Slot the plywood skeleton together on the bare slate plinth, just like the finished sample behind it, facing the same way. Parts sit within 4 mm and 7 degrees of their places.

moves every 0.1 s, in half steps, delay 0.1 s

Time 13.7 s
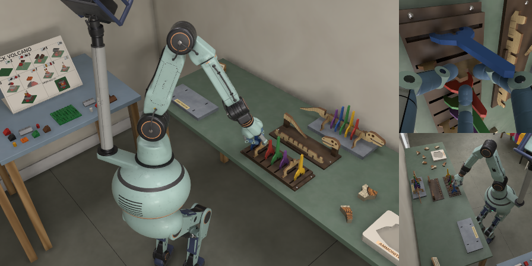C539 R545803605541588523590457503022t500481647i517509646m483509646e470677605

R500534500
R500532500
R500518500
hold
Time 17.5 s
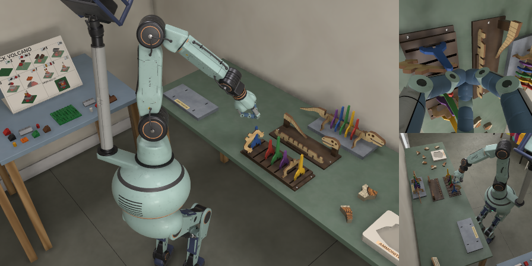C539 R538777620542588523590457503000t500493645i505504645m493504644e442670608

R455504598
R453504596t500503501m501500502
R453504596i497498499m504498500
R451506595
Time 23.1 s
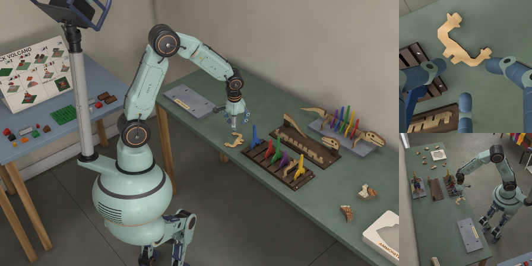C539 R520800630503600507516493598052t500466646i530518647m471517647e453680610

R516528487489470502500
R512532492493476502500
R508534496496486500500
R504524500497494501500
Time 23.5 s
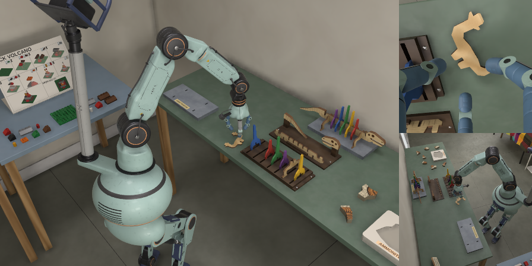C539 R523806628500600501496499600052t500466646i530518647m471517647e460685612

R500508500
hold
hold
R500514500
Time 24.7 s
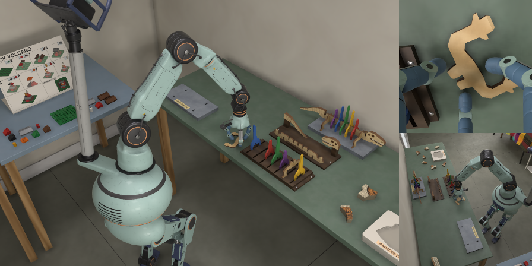C539 R524820628499600500496500600052t500466646i530518647m471517647e468691615

Ri499499500m499501500
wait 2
Rt500504500i496497500m504498500
hold
Rt500504500
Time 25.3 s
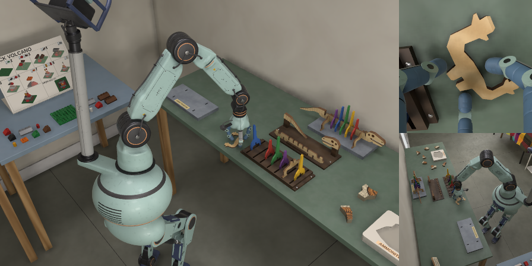C539 R524820628499600500496500600050t500468646i530517647m472516646e469692615

Rt500504500i495498500m504498500
Rt500504500i496498500m504498500
Rt500504500i496498500m504498500
Rt500504500i496498500m504498500
Rt500504500i496498500m504498500
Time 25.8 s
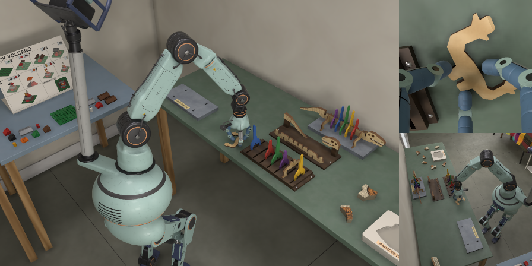C539 R524820628499600500496500600041t500473646i526515646m475514646e469692615

Rt500499500i496498500m499500500
Ri496498500m499500500
R498506499i496498500
hold
Ri496497500
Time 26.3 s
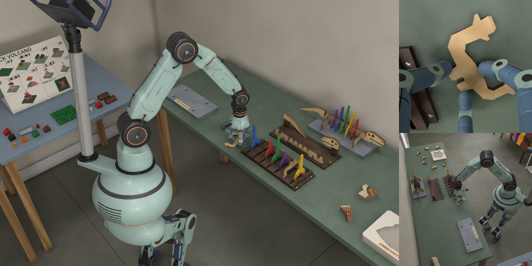C539 R524820628499600500496500600038t500473646i522513646m475514646e469692615

Ri500499500
Rt500504499i496497498m505498499
Rt500506498i494496497m507496497
R501504498m507496498
R500498500i494497498
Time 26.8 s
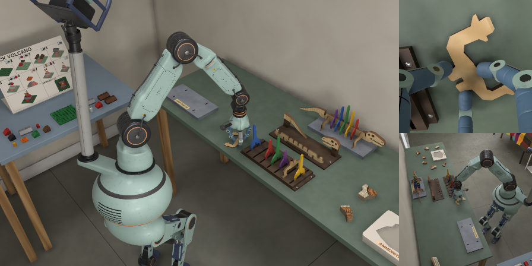C539 R524820628499600500496500600035t500474646i520512646m476514646e469692615

R500492500
R500486500
R500484500t500503500i496498499m504497499
R500478500t500504499m505497498
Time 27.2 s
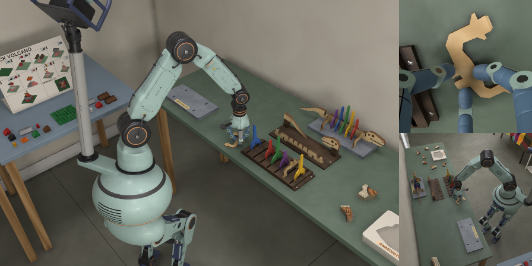C539 R524819628499600500496500600027t500478645i516509644m480512645e468691615

R500476500
R500476500i496498498
R500482500
hold
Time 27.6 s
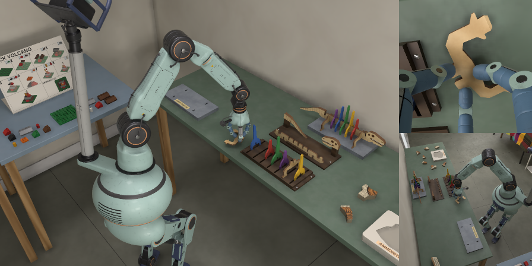C539 R524814628499600500496500600027t500478645i516509645m480512645e465689614

hold
Rt500501499i498499499m502498499
hold
R496500499500506500500
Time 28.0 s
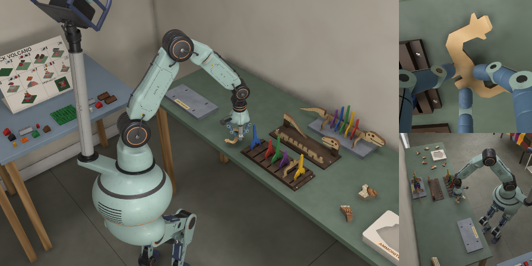C539 R524813628499600500496500600027t500478645i516509645m480512645e465688614

R489500500500516500500
R484500503500526500500t500502500m502499499
R480500501500532500500
R478500500500536500500
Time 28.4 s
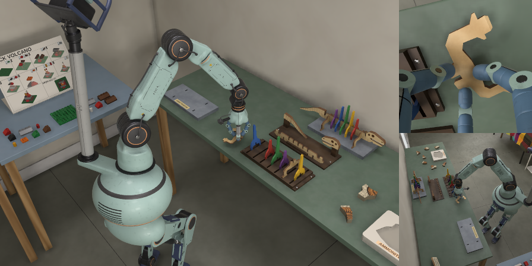C539 R522813628499600500507500600027t500478645i516509645m480511645e464687614

R478498502500536500500
R478498502499536502500
R478500502499536502500
R476502502500538500500
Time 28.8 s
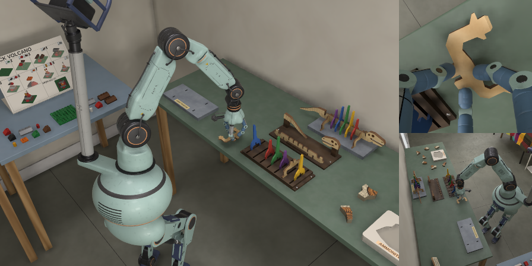C539 R517813629499600500534501594027t500478646i516509645m480512645e461686613

R478500502500536500500
R478498502500536500500
R478498502502536501500
R478500502502536501500
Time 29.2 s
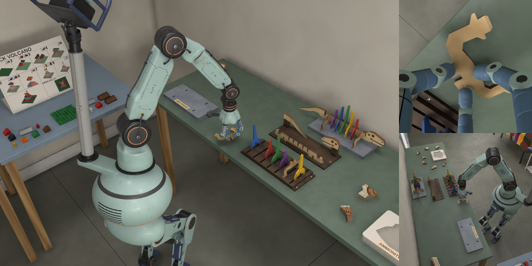C539 R512813629499600500559501581027t500478646i516509645m480512645e458684613

R478500500500536500500
R478500502500536500500
R478500502500536500500
R478500500499536502500
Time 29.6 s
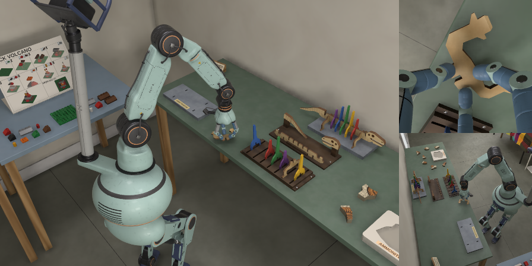C539 R507813629499600500578500562027t500478646i516509645m480512645e455683613

R478498500500536500500
R478498502500536500500
R476500502500536500500
R478500502500536500500
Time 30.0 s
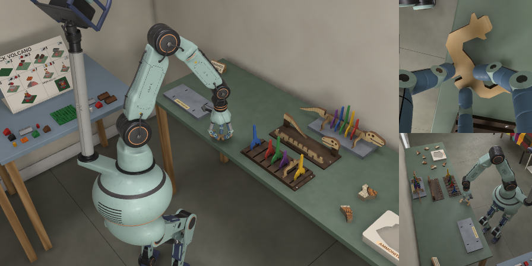C539 R502813630499600500592501538027t500478646i516509645m480512645e452681613

R478500502500536500500
R478500502502536501500
R478500502502536501500
R478498502500536500500
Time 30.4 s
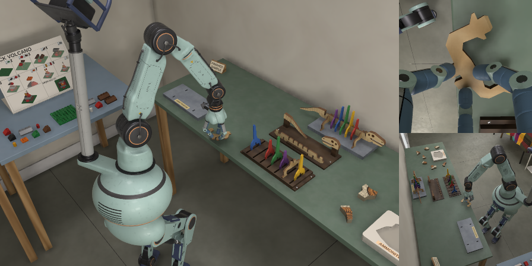C539 R497813630499600501599501511027t500478646i516509645m480512645e449680612

R478500502499536502500
R478502500499536502500
R478502500500536500500
R480508501500530500500
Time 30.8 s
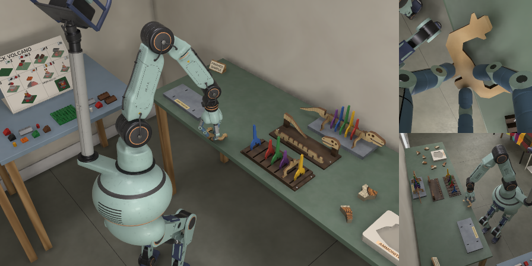C539 R493813630499600501599501484027t500478646i516509645m480512645e447679612

R487520501500522500500
R493522502500512500500
hold
R500502500
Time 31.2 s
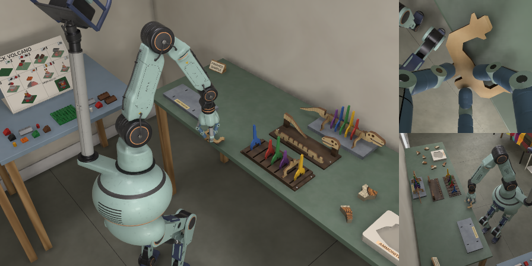C539 R489816631499600501594501467027t500478646i516509645m480512645e447679613

hold
hold
hold
R502508501502502501500
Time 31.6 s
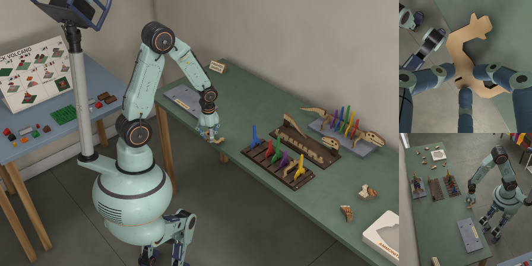C539 R489816631499600501594501467027t500478646i516509645m480512645e447679613

R503516503501502503500
R504516501
R502514501
R500508500
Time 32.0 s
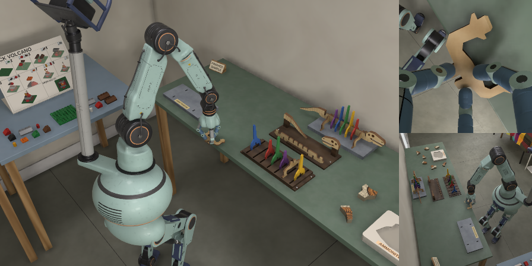C539 R490819631498600501594502466027t500478646i516509645m480512645e450681615

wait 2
Rt500500499i501500500m501499500
Rt500495500i505503501m497502500
Rt500490501i511506502m492504501
Rt500489501i513507502m491505501
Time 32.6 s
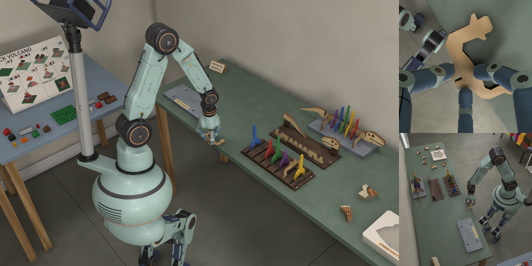C539 R490820631498600501594502466030t500475645i518510645m479512645e451681615

Rm493504501
hold
hold
Ri501501500
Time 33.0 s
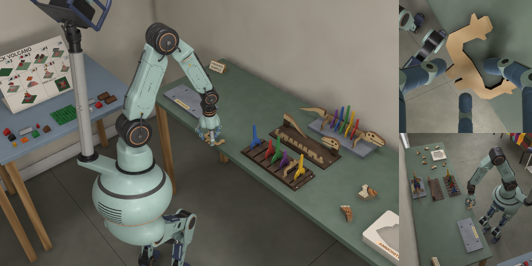C539 R490820631498600501594502466051t500466646i529516646m471517646e451681615

R500492500
R500476500
R500458500
R500446500
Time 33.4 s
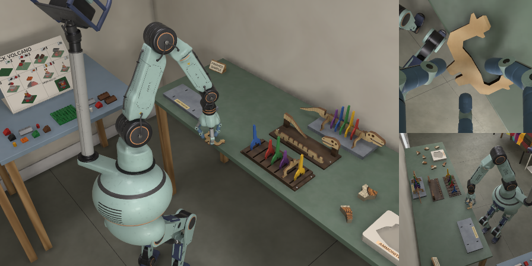C539 R490816631498600501594502466052t500466646i530517647m471517646e449680614

R500446500
R500452500
R500468500
R500486500
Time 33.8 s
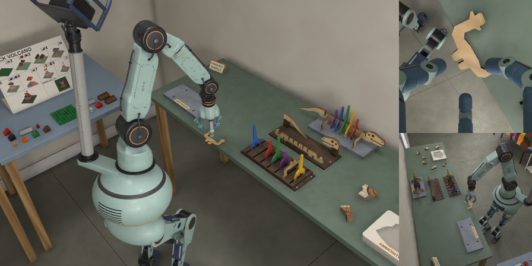C539 R490805631498600501594502466052t500466646i530517647m471517646e441676609

hold
hold
R500500500
R500498500
R500484500
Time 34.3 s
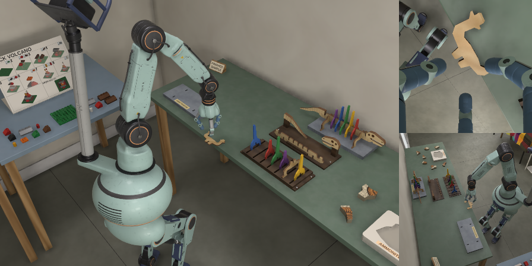C539 R490804631498600501594502466052t500466646i530517647m471517646e439675609

R500468500
R500450500
R500432500
R500418500
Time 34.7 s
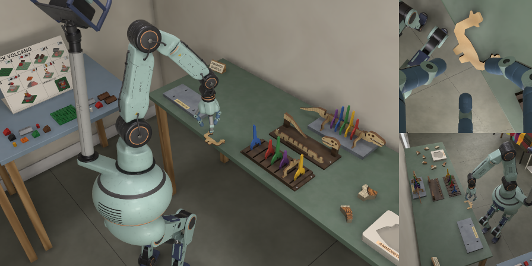C539 R490798631498600501594502466052t500466646i530517647m471517646e435673606

R499414497
R501418498
R500426500
R500442500
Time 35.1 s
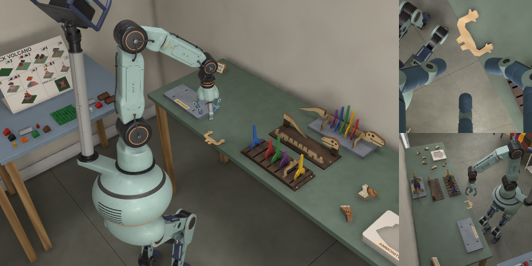C539 R490780631498600502594502466052t500466646i530517647m471517646e424671600

R500462500
R500480500
hold
hold
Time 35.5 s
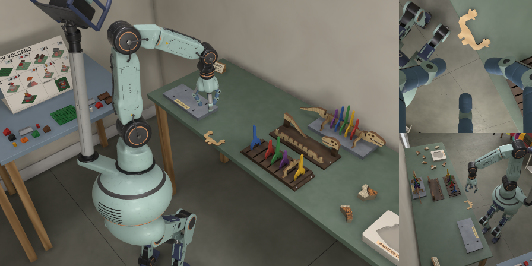C539 R490771631498600502594502466052t500466646i530517647m471517646e419670598

R500502500500502500500
hold
hold
hold
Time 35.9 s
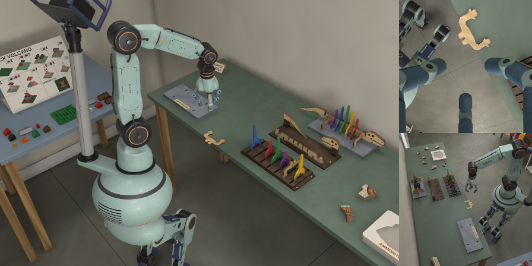C539 R490771631498600502594502466052t500466646i530517647m471517646e419670598

B497503499
B491508496
R498498499 B483514493
B476520491
B470525489
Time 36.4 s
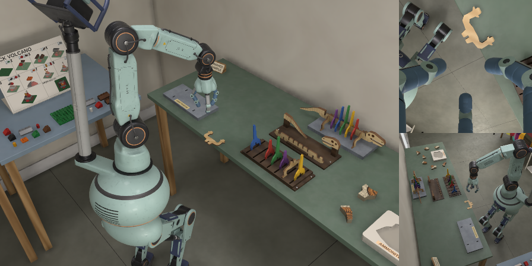C539 R486771629498600501593503465052t500466646i530517647m471517646e415670596

B466529487
B462533485
B460535484
B458536483
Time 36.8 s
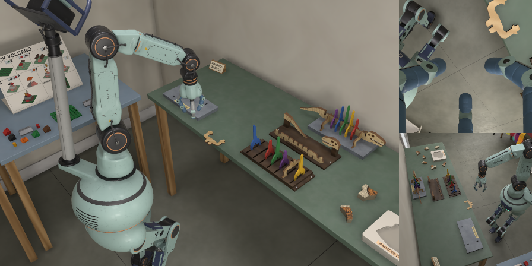C539 R470771619498600502592502461052t500466646i530517647m471517646e398670589

B458536484
B459535484
B461534485
B464531486
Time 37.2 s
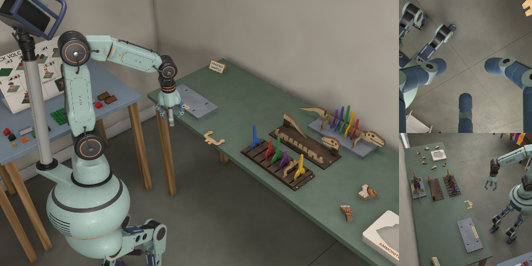C539 R449771607498600502590502457052t500466646i530517647m471517646e375670581

B468527487
B473523489
B479518492
B485512495
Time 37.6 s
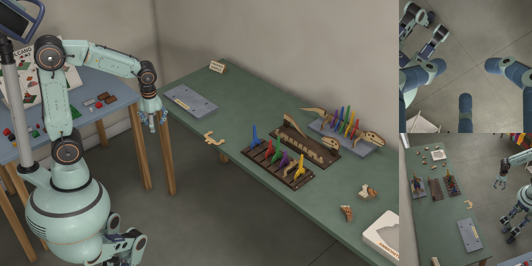C539 R431770599498600502588502453052t500466646i530517647m471517646e357670576

B493506497
hold
hold
hold
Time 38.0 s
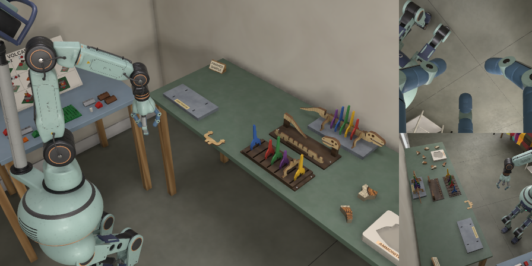C539 R427770597498600502588502452052t500466646i530517647m471517646e352670575

hold
hold
hold
hold
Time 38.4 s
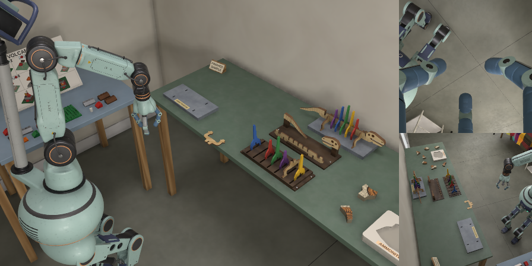C539 R427771597498600502588502452052t500466646i530517647m471517646e353670575

R512514507499506502500t500511500i490494500m510494500
R529532513499512504500
R549552523496520499500t500511500i490494500m510494500
R562564530498526489500t500501500i497499499m502499499
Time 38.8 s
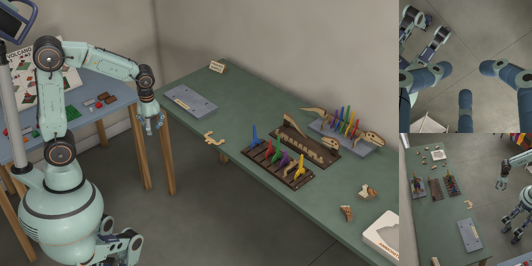C539 R431775599497600501584503447034t500475646i522513647m478512647e358671576

R559564531501526479500t500504499i494496498m506497498
R551560528506524472500t500500501i499499500m501500500
R545554523508520469500t500504499i495497499m505497499
R542548520510516467500t500505498i493496497m506496497
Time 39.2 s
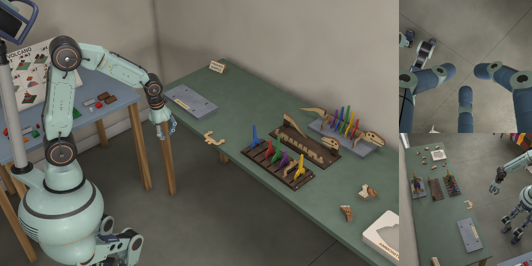C539 R444789605512599501573492432026t500478646i518510646m483510646e370674581

R538544519513514466500t500501500i499500500m500500501
R534540517515514467500t500503499i497499499m502499499
R530538516518512468500t500498501i502502502m497502502
R529538513520512469500t500502499i497498499m503498499
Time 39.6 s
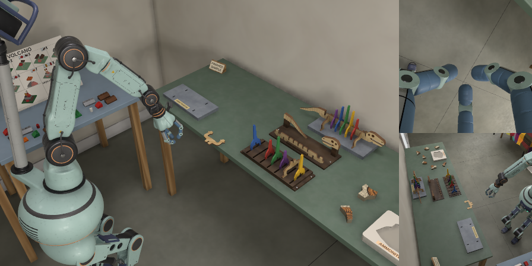C539 R453798609535593507562483423019t500481645i514508645m485509645e374676584

R529534513524510471500t500499501i502501501m499501501
R527532514525508473500t500502500i497498499m504498499
R526532512529508475500t500504499i495497498m505497498
R526532512530508477500t500499500i500500501m500500501
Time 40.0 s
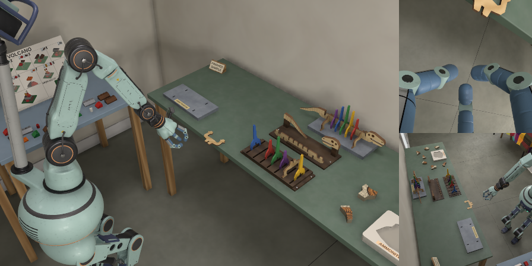C539 R460805612554582519552485416017t500482646i513508645m487508645e381679587

R524530511531508480500t500498501i504502502m496502502
R522528508531506480500
R522526508533504480500
R521526508534504483500
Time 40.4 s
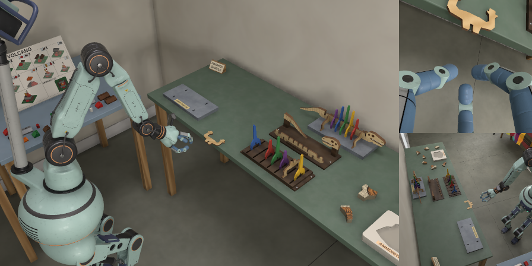C539 R465811615567567533546498411020t500481646i515509646m485509646e393686590

R518524509535504486500
R518522509535502487500
R519522507535502487500
R517522506535502487500
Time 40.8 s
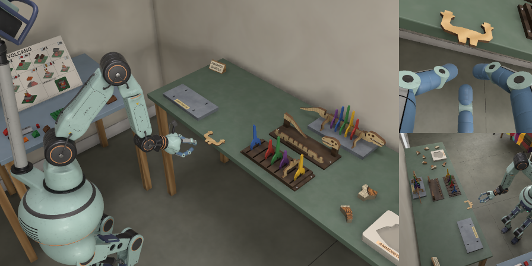C539 R470816617574549546544516412022t500481646i516509646m484509646e407698592

R515520506535500487500
R515518506535498487500
R515518506535498487500
R513518505535498487500
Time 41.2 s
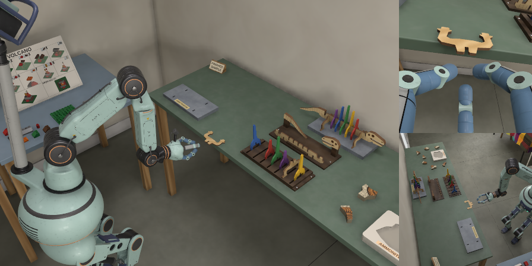C539 R473820619577529556546534418022t500481646i516509646m484509646e420713592

R513518505535496486500
R511516504533496485500
R509512504526496488500
R506508502518496492500
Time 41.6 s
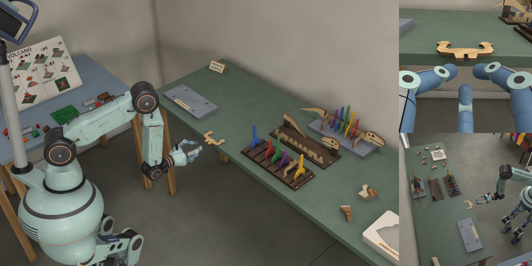C539 R476823620578507562552549430022t500481646i516509646m484509646e430731592

R502504501508498495500
hold
hold
R510498508
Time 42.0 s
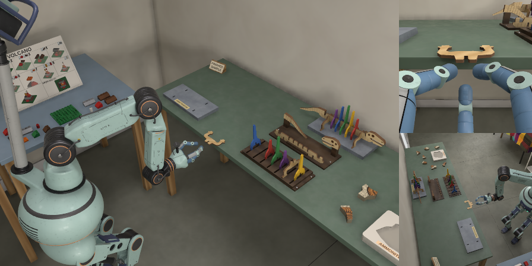C539 R476823620577500564555551434022t500481646i516509646m484509646e432737591

R518496513500498500500
R522496517
R523496517
R521498519
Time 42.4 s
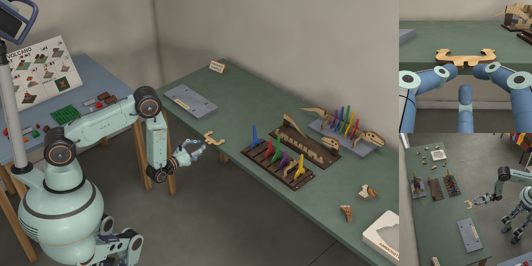C539 R480823623576500564555551434022t500481646i516509646m484509646e432736592

R520498516
R518500513
R516500515
R516500515
